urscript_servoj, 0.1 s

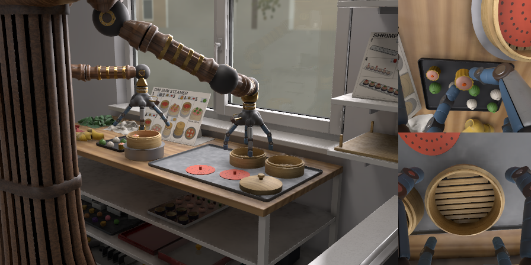R joints 60 61 -92 75 63 -81 -13, 712 -473 83, -1 0 -100, 86 52 0, 186, tips 0 -103 179, 103 0 179, 0 103 179, -103 0 179. L joints 37 57 -90 90 56 -92 93, 680 130 114, -2 3 -100, -76 -64 0, 31, tips 0 25 179, 136 0 165, 0 -26 179, -138 0 164. Torso joints 490. Base. Camera -1127 -1369 670, 82 52 -25, 53 -85 0
servoj([1.0489, 1.0689, -1.6040, 1.3089, 1.0911, -1.4176, -0.2355]) # right
rq_move(12) # right
set_thumb([0.000, -0.103, 0.179]) # right
set_index([0.103, 0.000, 0.179]) # right
set_middle([0.000, 0.103, 0.179]) # right
set_ring([-0.103, 0.000, 0.179]) # right
servoj([0.6400, 0.9874, -1.5666, 1.5670, 0.9818, -1.6064, 1.6263]) # left
rq_move(215) # left
set_thumb([0.000, 0.025, 0.179]) # left
set_index([0.136, 0.000, 0.165]) # left
set_middle([0.000, -0.026, 0.179]) # left
set_ring([-0.138, 0.000, 0.164]) # left
set_torso([0.490])
set_base([0.000, 0.000, 0.0000])

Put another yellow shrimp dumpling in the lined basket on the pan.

servoj([0.6036, 0.9967, -1.5506, 1.6454, 0.9981, -1.6721, 1.7253]) # left
rq_move(234) # left
set_thumb([0.000, 0.022, 0.178]) # left
set_index([0.136, 0.000, 0.166]) # left
set_middle([0.000, -0.023, 0.177]) # left
set_ring([-0.140, 0.000, 0.162]) # left
set_base([0.000, 0.000, -0.0002])
